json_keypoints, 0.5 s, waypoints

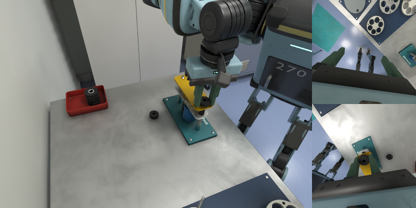R 469 -189 133, 0 0 -100, 76 -66 0, 29. L 483 130 216, 0 0 -100, 0 -100 0, 110. Base. Camera 837 -53 491, -55 -44 -71, -63 77 1
{"right": {"points": [468.7, -189.1, 252.8, 450.4, -172.9, 132.9, 487.1, -204.7, 132.8]}, "left": {"points": [482.8, 130.3, 335.8, 482.9, 65.3, 215.8, 482.8, 195.3, 215.8]}, "base": [0.0, 0.0, 0.000]}

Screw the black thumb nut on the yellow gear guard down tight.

{"right": {"points": [467.6, -190.2, 252.7, 471.1, -180.7, 132.7, 464.9, -199.7, 132.7]}, "left": {"points": [482.6, 130.1, 336.2, 482.7, 65.1, 216.1, 482.6, 195.1, 216.2]}, "base": [0.1, 0.1, 0.000]}
